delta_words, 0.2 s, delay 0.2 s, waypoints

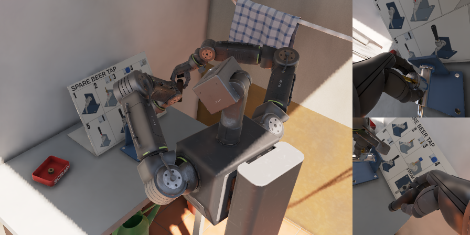R 75 910 1427, 0 100 0, -97 0 23, 20, tips 13 22 104, 21 56 105, 4 55 105, -9 36 47, -19 35 43. L -67 1012 1270, -1 100 0, 100 1 2, 33, tips 13 -15 104, 20 -61 105, 5 -60 105, -8 -34 55, -18 -33 49. Base. Camera 1130, 4 60 80, 100 -6 0

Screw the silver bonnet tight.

R left 1 tipaway 0 close 14t500512497i499494499m500495498r500500500l500500500 L away 2 cw 52 close 15t501481496i499509498m499508498r500500496l501499497 B500500500
